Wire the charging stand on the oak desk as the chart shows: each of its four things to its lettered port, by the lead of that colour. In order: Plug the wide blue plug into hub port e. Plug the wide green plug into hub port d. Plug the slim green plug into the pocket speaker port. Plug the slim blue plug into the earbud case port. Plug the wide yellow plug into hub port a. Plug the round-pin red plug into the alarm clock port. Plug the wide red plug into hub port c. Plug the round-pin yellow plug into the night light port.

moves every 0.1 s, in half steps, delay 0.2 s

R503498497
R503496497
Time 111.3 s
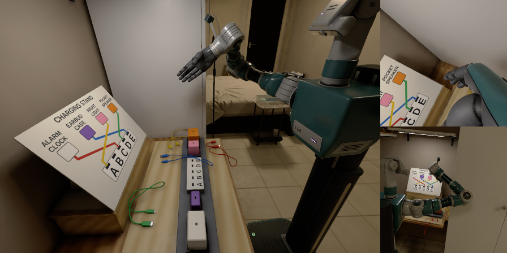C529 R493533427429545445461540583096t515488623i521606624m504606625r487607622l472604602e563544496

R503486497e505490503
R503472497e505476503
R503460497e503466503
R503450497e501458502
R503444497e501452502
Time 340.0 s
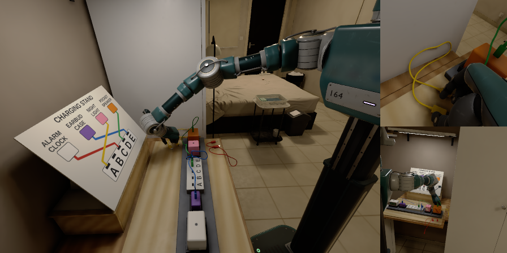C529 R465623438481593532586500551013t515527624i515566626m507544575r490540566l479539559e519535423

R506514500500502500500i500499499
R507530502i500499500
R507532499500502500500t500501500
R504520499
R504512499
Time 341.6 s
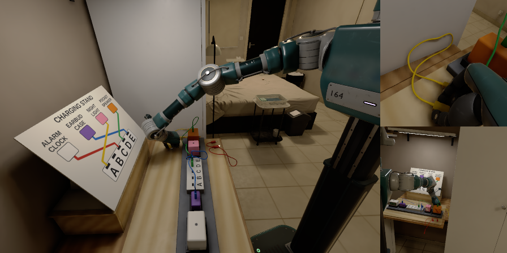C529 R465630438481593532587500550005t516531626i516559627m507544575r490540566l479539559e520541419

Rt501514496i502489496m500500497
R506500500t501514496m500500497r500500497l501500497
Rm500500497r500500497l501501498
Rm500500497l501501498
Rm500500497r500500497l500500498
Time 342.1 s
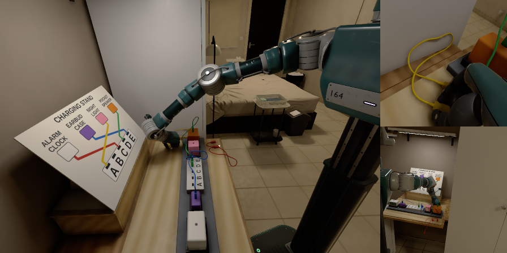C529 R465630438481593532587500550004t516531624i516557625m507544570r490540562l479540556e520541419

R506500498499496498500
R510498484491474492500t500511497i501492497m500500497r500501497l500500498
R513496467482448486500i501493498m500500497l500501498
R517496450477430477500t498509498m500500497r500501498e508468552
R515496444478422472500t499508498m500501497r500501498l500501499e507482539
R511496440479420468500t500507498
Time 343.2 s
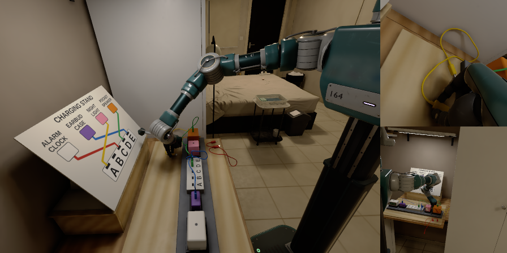C529 R470630418507600500511499599005t516532625i516559626m506545564r490542557l478541552e519532426

R508502442508444461500m500500502r500500502l501499502
R508502445512450463500
R506502452515458466500e500536436
R507504457515466468500e503540434
R509504465515474471500
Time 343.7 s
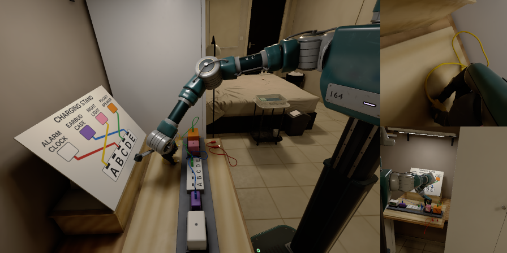C529 R472630404538591517460499592005t516532624i516559626m507544567r490542560l479540554e517536411

R508504469514480477500
R507504475513486481500t500505499i500493498
R506504479511490482500t500507498i501492497r500500499l500501499
R505504488i501491497m500500499
R505506493503498497500r500500498
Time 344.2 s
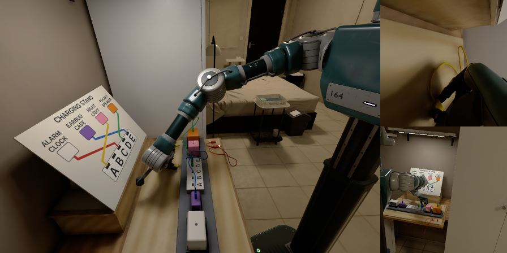C529 R473630397552577536443500582004t516532624i516559626m507544567r490542560l479540555e519544396

Rt501506499l500500499
Rm500500499
hold
hold
hold
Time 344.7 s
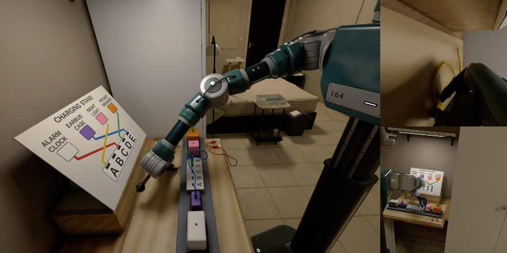C529 R473630396554575539442499581004t515533624i515560626m507544566r490542558l478541553e519545393

hold
hold
hold
hold
hold
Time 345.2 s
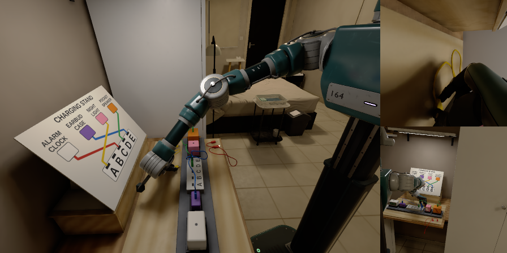C529 R473630396554575539442499581004t515533624i515560626m507544566r490542558l478541553e519545393

hold
Rt503510498i502487496
R504500499t503514495i503482493m500500499r500501499
R504480499t503515495m500501498l500501499
R506454500498502501500i503480492r500501498
R506424495494510505500t502513496i503484494m500501498l500501498
R508408485488520511500t501512497i502486496
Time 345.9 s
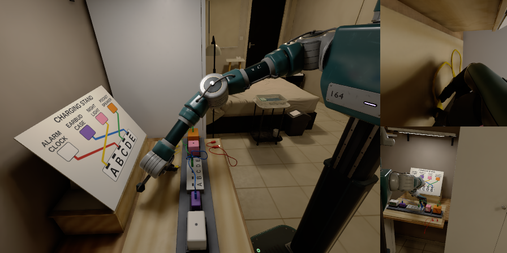C529 R473628396554575539442500581004t516533624i516558625m507545564r490543557l478541552e518541396

R510394472482532516500t499508497
R515388463477544520500t499510496i501493497
R517384456477554525500t498500501i499502502m499498511r500497510l501497509
R521386452478558527500i500501502
R518406457486550523500t499501501
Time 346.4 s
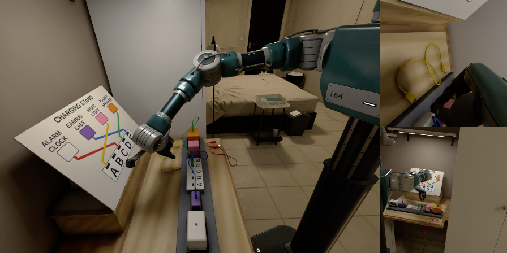C529 R475604389550585515463506593000t516539623i517550624m507545563r490543556l478542551e515522411

R513448475492528512500t500504501
Rt500504500
Rt500502499i500496499e499494493
Rt501505498i501494498m500500499r500501498l500500498
Rm501500497r500500497
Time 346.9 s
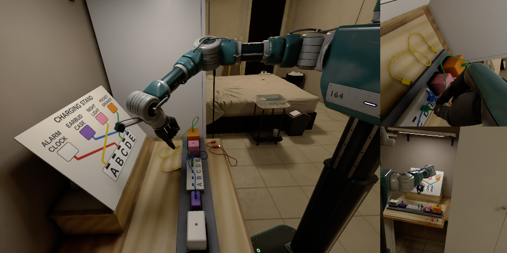C529 R478589382539592494488511599000t515540625i517552626m506543574r490540566l479539560e516516416

Rr500500497l501500497
R501506502500496500500t500504499m500500498
R492534509502480496500t500500499i499501500l501500500
R486566520505464488500t500492500i498510501m500500502r500500502l500500502
R488592532516454478500t500488500i498516500m500500503l500500503
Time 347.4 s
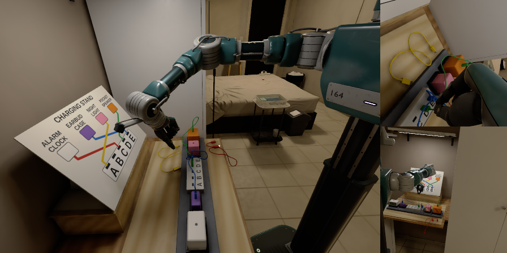C529 R477591382540592495486511598000t515540624i517551625m506543571r490540563l479539557e515516415

R492602539526452472500t500489500m500500503r500500502l500500502
R497600540530458468500i499508499r500500502
R502592533529466472500
R504578523520478483500
R505562512511488491500
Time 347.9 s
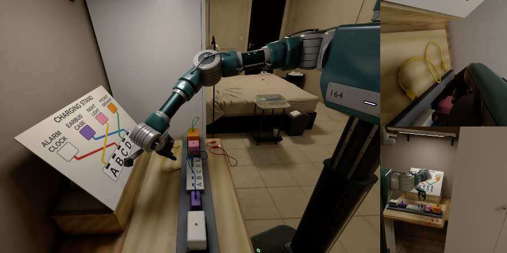C529 R475613392556578528453503588012t515528624i515566625m506544574r490540566l479539559e516534400

R504534505
hold
hold
R502500499
R499508496501502502500t500502500i500499500
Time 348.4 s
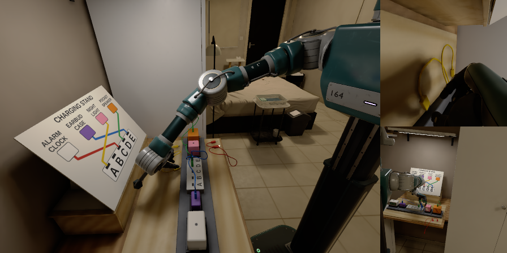C529 R475624395559572537446500584013t515527624i515567625m506544574r490540566l479539559e518542394

R499518493t500507499i501494499m500500498r500501498l500500499
R500526494500502500500t500501500i500499500m499500500r499500500l500501500
R503526497t500505499i500496499m500500499r500500499l500500499
R504522499t500497501i500502501m500500501r500500501l500500501
R506514500t500497501i500502501
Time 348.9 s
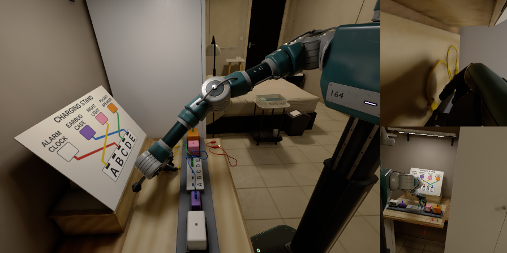C529 R474629394559572536448500585008t515531624i515564625m506543573r490540566l479539559e521548387

hold
hold
Rt500502500i500499500
Rt500505500i500497500
Ri500497500
Rt501505500i501496500
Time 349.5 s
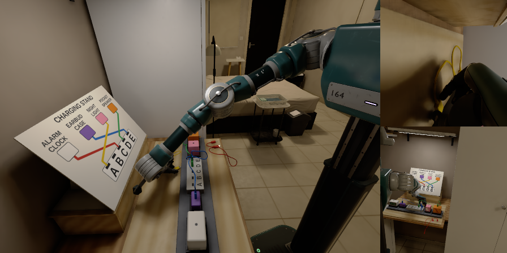C529 R474630394559572536448500585007t514531624i515563625m506543574r490540566l479539560e523550385

Rt501500500i501496500
Rt501503499i501497499
Rt501508498i501493498m500500498r500500498l500500498
Rt502513496i502489496m500500497r500500497l501500497
Rm500500497
Ri502488496m500500497r500500497l501501497
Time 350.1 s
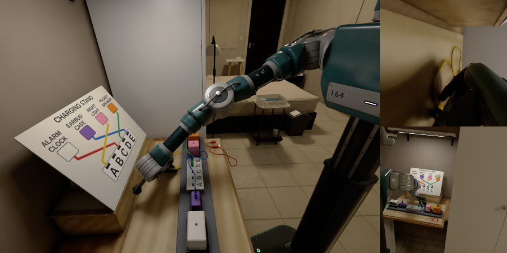C529 R473630394559572537448499585003t515534624i515562625m506544573r490540565l479539559e523550385

Rt501510497m500500497r500500497
Rm500500497r500500497l500500498
Rm500500497r500500497l500500498
hold
R507504499503500503500t501508498i502490498m500500497r500501497l500501498
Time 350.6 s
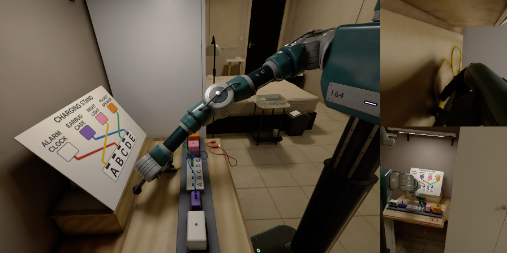C529 R473630394559572537448499585002t515535624i515561625m506544568r490540561l479540555e523550385

R507506499507500505500t501507498i502491498m500500497l500501498
Rt501506498i501493498m500500497
Rm500501498r499501499l500501499
Rt502505499i501493498r499502499
Ri501494498m500500501r499501500
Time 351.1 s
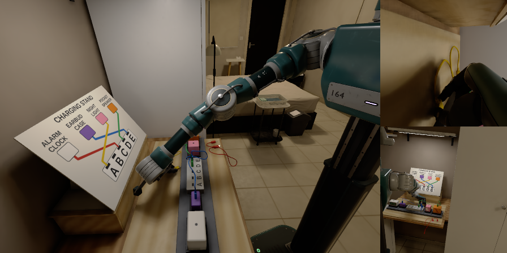C529 R473630394557572539448495585003t514535624i515561625m506544564r490541557l479541552e524552383

Rt502507499i501492498l500500501
Rt503511497i502488496
Rt503513496i502486495m500500499l501500500
Ri502485495m500501499r500501499l500500499
hold
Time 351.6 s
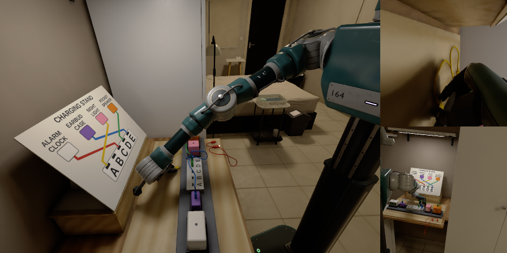C529 R473630394558572539448495585003t513535624i515561625m506544565r489542557l478542552e524552383

Rt504513496m500501499
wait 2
R506504500
R504502499
R504498499500500500500
R504494499
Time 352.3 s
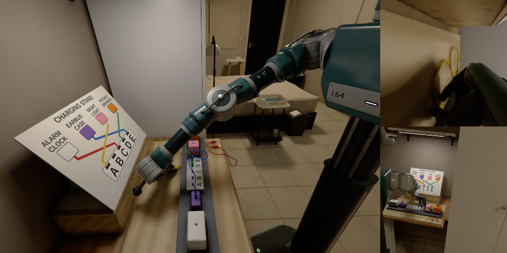C529 R473630394558572539448496585003t513535624i515561625m507546563r490543556l478542551e524553382

R502490499
R502484499t504512496i502488496r500500499
R502480499t502507498i501493498
R500478500t501506498i501494498m500499501r501500500l501500500
Rt500506498r500500501l501500501
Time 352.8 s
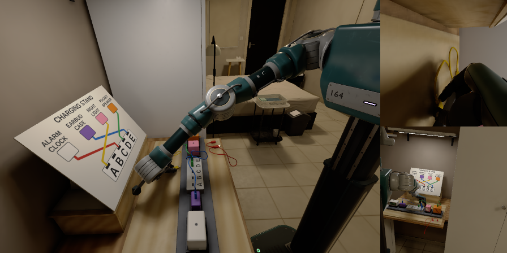C529 R473629394558572539448496585003t516535624i516561625m507545563r490543556l478542551e523550384

R504492499m500499502
hold
hold
hold
hold
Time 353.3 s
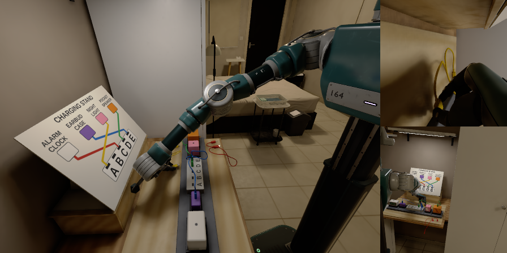C529 R472627394558572539448496585004t516534624i516561625m507544565r490543557l478542552e522549385

hold
R507498502
hold
hold
hold
hold
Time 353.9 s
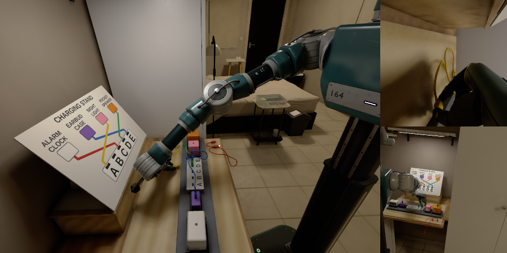C529 R472627394558572539448496585004t516534624i516561625m507544565r490543557l478542552e522548386

R503478500
R502458499
R503440492494506505500t500508498i501492498
R511432479489514509500i501493498
R521416466482526516500i501492498
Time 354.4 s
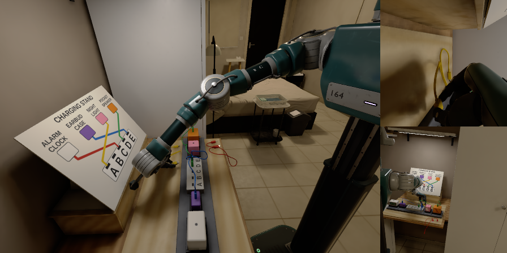C529 R472620393557573537449496586004t515534624i516561625m507544565r490543557l478542552e518541391

R531406454476534521500t500509497i501490497m500501499
R537404446474540525500t501511497i502489497r500500499l500500499
R540408443476542527500t501513496i502487496m500501498
R543416443480542526500t501514495i502486495e500438545
R545424445483542526500t501515495i502484494e505444539
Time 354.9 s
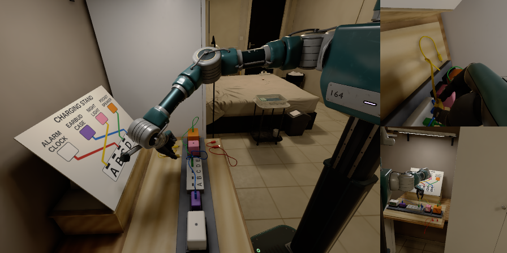C529 R479599381547588507475506597003t515535624i516561625m507545563r490543557l478542551e515522409

R543434446487540528500e506458534
R543442449488538529500t502515495e507456526
R544452453494534532500e506446510
R547462459498532534500
R549474462503526537500t501513496i502487496r500501499
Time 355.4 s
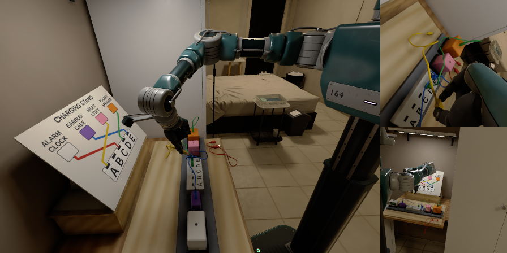C529 R488584368521597485504515599003t514535624i516560625m507545563r490543556l478542551e516508416

R549488468507522542500t501511497i502489497
R548506473511514546500t501506498i501493498
R549522480515508551500m500500501r500500501
R552540489519498555500m500499501l501500501
R551556498522492558500r500499501
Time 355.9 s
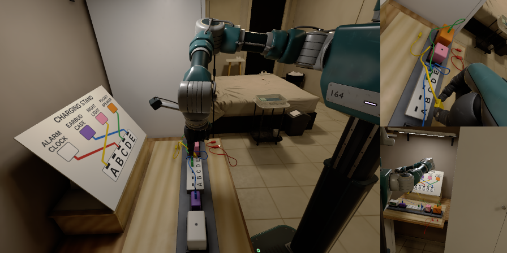C529 R498582360481598491515512598004t514534624i516561625m507545563r490543556l478542551e516502411

R546572504522486561500
R540582510519480558500
R528586510514480549500
R514584509510482536500t501509498i501492498
R494570505506490522500t502511497i502490497e506570471
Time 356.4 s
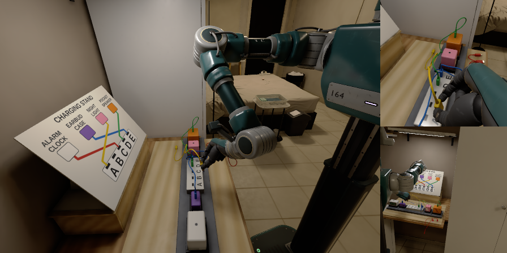C529 R506600362437577501499498600004t514534624i516560625m507544564r490542557l479542552e515514390

R482554500t502512496i502488496r500501499l500500499e504560499
R473530500t501513496i502486495m500501499e500538521
R473512500t501511497i502488496e499518520
R476500500t501507499i501493498e499504511
R480498499m500500501
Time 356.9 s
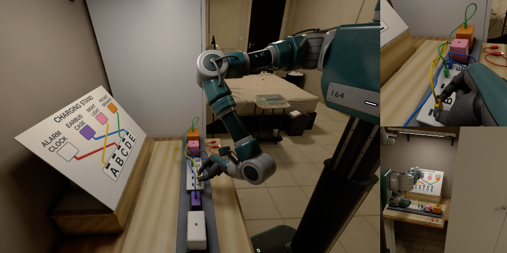C529 R501612363430571500495495600003t514534624i516560625m507545563r490543556l478542551e516526389

R487498498t501507498r500499500l500500501
Rr500499501
hold
hold
R504498499501500502500
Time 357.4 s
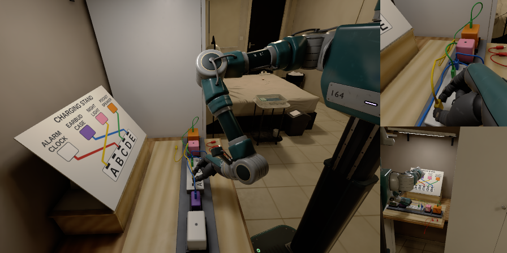C529 R498612363430571500495496600004t515534624i516560625m507545564r490542557l478542552e515526390

hold
R503502497498504504500
R500506497492514507500
R499508496492516507500
R500506497495510504500
R502504499
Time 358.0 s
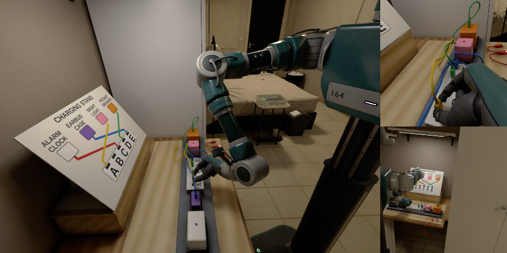C529 R498612362427569502501498600004t515534624i516560625m507545564r490542557l478542552e516528390

hold
hold
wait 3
R500500497
hold
hold
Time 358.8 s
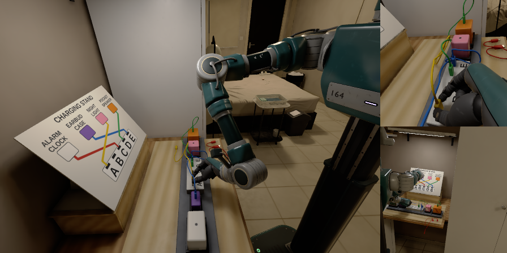C529 R497613362427568503503499600004t515534624i516560625m507545564r490542557l478542552e516529389

hold
R503500497500500503500
hold
hold
R502502499
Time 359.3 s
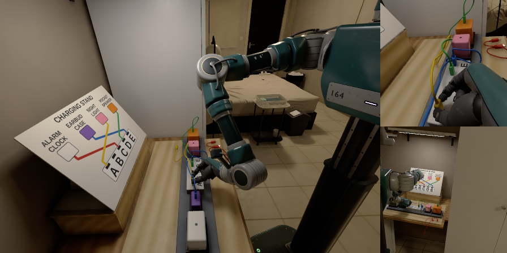C529 R497613362426567503504499600004t515534624i516560625m507545564r490542557l478542552e516529389

R503504500
R504506499
Rt501508498
Rt501510497i501491497
R502502499t501511497i502489497r499501499l501500499
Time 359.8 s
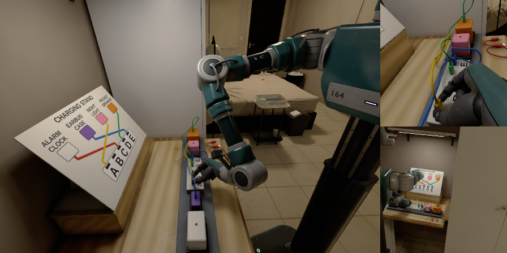C529 R497614362426567503504499600004t515534624i516560625m507545564r490542557l478542552e516530389

Rt501513496i502488496m500500499
Rt502518494i503483494
Rt503527489i505474488m500500501
R502502499t504532485i506469484m500500501
R502504499t503532485
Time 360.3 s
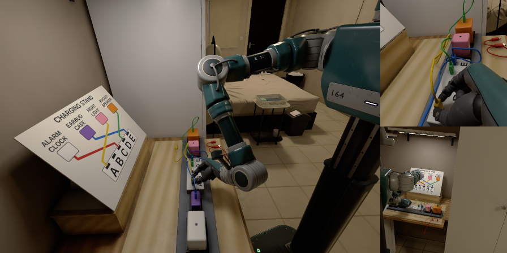C529 R497614362426567503504499600003t515535624i516560625m507545563r490543556l478541551e516530389

R502508499i506469484m500500499
R502510499
R502512499
R502512499
R500514500
